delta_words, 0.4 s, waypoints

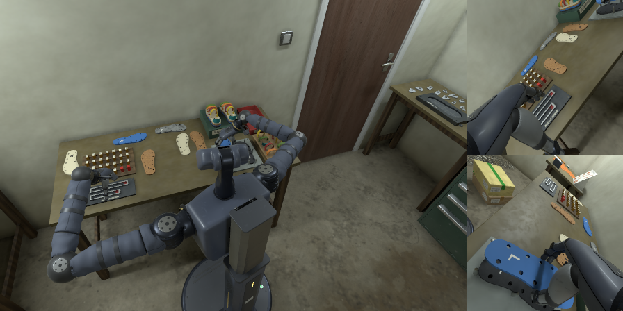R -4 1091 1180, -1 100 0, -97 -1 -23, 58, tips 15 9 125, 24 81 126, 7 83 125, -10 42 57, -22 42 52. L -508 975 772, 0 100 0, 0 0 -100, 96, tips 15 12 123, 21 -106 124, 4 -106 125, -13 -107 122, -28 -104 102. Base. Camera 1143, 3 70 71, 100 -4 0

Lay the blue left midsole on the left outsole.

R right 5 down 15 away 3 ccw 1 close 15t500506500i500498500m500496500r501499500l501499500 L right 0 B500500500
